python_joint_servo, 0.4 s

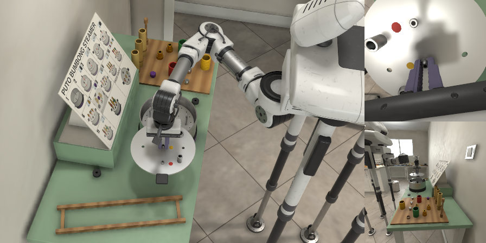R joints 50 95 -83 131 -81 92 -19, 587 96 174, 0 0 -100, 99 16 0, 11. Torso joints 623. Base. Camera 422 1044 1481, 7 -63 -77, -98 -17 5
arm.servo_j([0.881, 1.663, -1.450, 2.281, -1.420, 1.601, -0.325])
arm.gripper.move(0.011)
torso.move(0.623)
base.move(0.000, 0.000, 0.000)

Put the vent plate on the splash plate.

arm.servo_j([1.147, 1.653, -1.408, 2.293, -1.398, 1.635, -0.494])
arm.gripper.move(0.000)
